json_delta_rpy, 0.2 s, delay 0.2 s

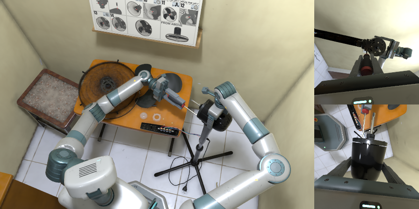R 625 -213 983, 1 -3 -100, 98 -22 1, 108. L 638 -20 924, -22 -97 6, 37 -2 93, 30. Base. Camera 29 -257 2259, 37 23 -90, 48 -88 -3

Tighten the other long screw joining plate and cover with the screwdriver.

{"right": {"position": {"x": 0.0, "y": 0.4, "z": 0.1}, "grip": 0.76}, "left": {"position": {"x": 4.6, "y": 0.6, "z": -2.0}, "rotation": {"roll": 5.1, "pitch": 23.2, "yaw": -0.9}, "grip": 0.00}}
